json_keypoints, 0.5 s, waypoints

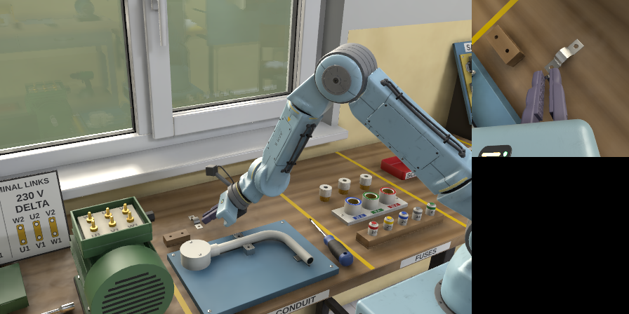R 570 359 34, 42 65 -63, 84 -54 0, 8. Base. Camera -311 760 651, 80 -43 -42, -47 -88 1
{"arm": {"points": [519.7, 280.8, 109.5, 558.5, 366.3, 33.5, 582.0, 351.1, 33.6]}, "base": [0.0, 0.0, 0.000]}

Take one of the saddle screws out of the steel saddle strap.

{"arm": {"points": [540.5, 235.9, 103.8, 545.3, 330.0, 28.5, 570.2, 325.4, 28.5]}}
